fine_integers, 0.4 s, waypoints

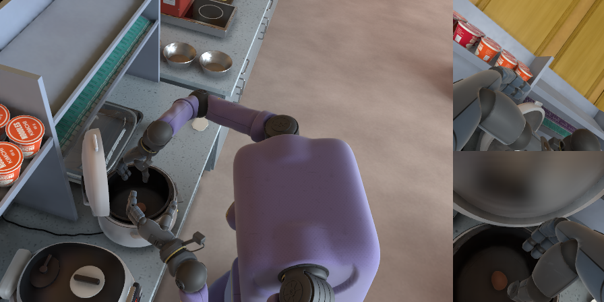R 537 -175 953, -14 20 -97, 92 -34 -20, 49, tips 17 8 106, 26 72 106, 7 72 106. L 465 47 1155, 5 -100 -5, -96 -4 -27, 83, tips 17 11 104, 26 -92 107, 7 -92 107. Camera 416 638 2061, -11 -64 -76, -99 3 12
53653,-17479,95313,-23857,-16380,-9,4870,1699,777,10563,2632,7207,10644,718,7208,10644,46521,4722,115529,11442,-14323,14157,8260,1674,1078,10424,2632,-9175,10657,718,-9175,10657

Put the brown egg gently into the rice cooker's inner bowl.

done
